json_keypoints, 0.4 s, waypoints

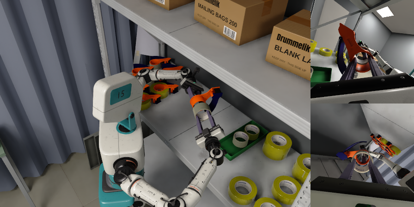R 458 -4 284, 2 100 1, -82 2 -57, 51. L 456 96 283, 2 -100 0, -81 -2 58, 44. Base. Camera 122 -1028 1301, 7 75 -66, 99 -12 -3
{"right": {"points": [455.9, -123.6, 282.9, 487.5, -4.3, 304.0, 429.3, -2.8, 263.5]}, "left": {"points": [453.7, 215.5, 282.8, 430.4, 95.0, 301.6, 482.5, 96.1, 264.3]}, "base": [0.0, 0.0, 0.000]}

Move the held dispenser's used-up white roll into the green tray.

{"right": {"points": [456.1, -125.5, 282.9, 494.2, -6.4, 308.7, 422.2, -4.8, 258.7]}, "left": {"points": [454.6, 214.9, 282.6, 425.0, 94.4, 305.5, 488.7, 95.5, 260.1]}}
